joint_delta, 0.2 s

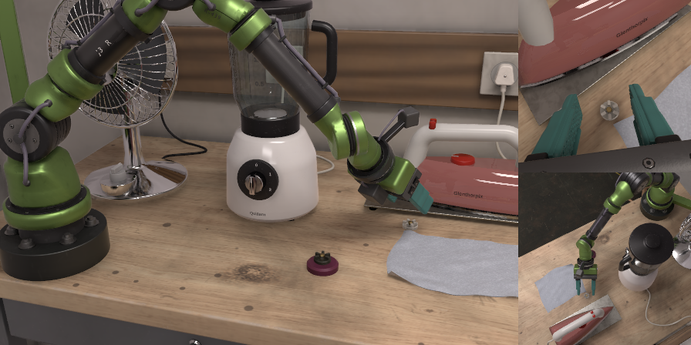R joints 21 44 -3 95 72 41 53, 567 -118 58, 66 30 -68, 42 -91 0, 52. Camera 83 -937 496, 25 89 -38, 96 -28 -3

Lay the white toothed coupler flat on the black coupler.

R500513503492510495493500
